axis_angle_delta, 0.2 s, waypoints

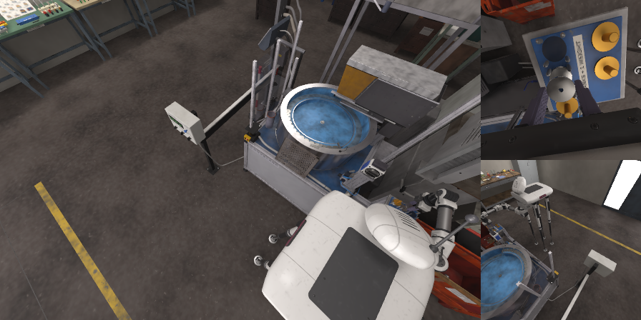R 719 -288 93, 0 -1 -100, -100 -4 0, 45. Base. Camera -214 325 1235, 34 33 -88, 68 -73 -1

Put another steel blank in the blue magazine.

position: 0.0 -0.1 -2.2; gripper: 3.5
base: 0.0 0.0 0.0
